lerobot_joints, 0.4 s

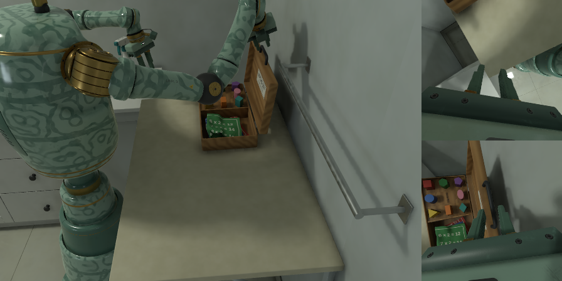R joints 66 19 -15 77 77 -121 1, 660 -257 322, 55 20 -81, 73 -59 34, 26. L joints 72 47 -73 115 106 -101 16, 438 160 174, 12 -20 -97, -98 -18 -8, 30. Torso joints 399. Base. Camera -271 -1016 805, 53 60 -60, 73 -68 -4
{"right_j1.pos": 65.8, "right_j2.pos": 19.3, "right_j3.pos": -15.5, "right_j4.pos": 77.2, "right_j5.pos": 77.3, "right_j6.pos": -120.9, "right_j7.pos": 0.6, "right_grip.pos": 23, "left_j1.pos": 71.9, "left_j2.pos": 46.7, "left_j3.pos": -72.5, "left_j4.pos": 115.1, "left_j5.pos": 106.3, "left_j6.pos": -101.0, "left_j7.pos": 16.3, "left_grip.pos": 27, "t1.pos": 399.3, "forward.pos": 0.0, "left.pos": 0.0, "turn_left.pos": 0.0}

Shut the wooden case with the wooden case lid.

{"right_j1.pos": 65.5, "right_j2.pos": 18.3, "right_j3.pos": -16.2, "right_j4.pos": 74.0, "right_j5.pos": 73.8, "right_j6.pos": -116.0, "right_j7.pos": -3.1, "right_grip.pos": 23, "left_j1.pos": 71.9, "left_j2.pos": 46.7, "left_j3.pos": -72.5, "left_j4.pos": 115.1, "left_j5.pos": 106.3, "left_j6.pos": -101.0, "left_j7.pos": 16.3, "left_grip.pos": 27, "t1.pos": 399.3, "forward.pos": 0.0, "left.pos": -0.1, "turn_left.pos": 0.0}
